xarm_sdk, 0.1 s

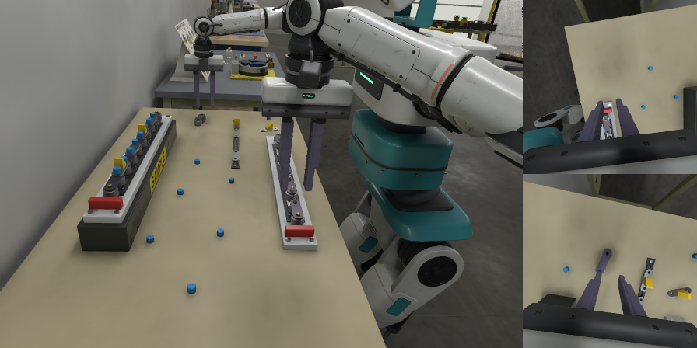R 569 -414 81, -1 1 -100, -100 -5 1, 38. L 354 340 187, 0 0 -100, 100 0 0, 29. Base. Camera 454 874 479, -7 -88 -46, -100 5 5
right.set_servo_cartesian([568.7, -413.9, 81.2, 179.6, 0.4, -87.2])
right.set_gripper_position(253)
left.set_servo_cartesian([354.2, 340.5, 187.2, -180.0, 0.0, 89.8])
left.set_gripper_position(191)
base.move(0.0, 0.0, 0.0)

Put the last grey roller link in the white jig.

right.set_servo_cartesian([586.7, -433.4, 62.7, 179.8, 0.0, -98.8])
left.set_servo_cartesian([354.1, 340.3, 186.8, -180.0, -0.3, 89.7])
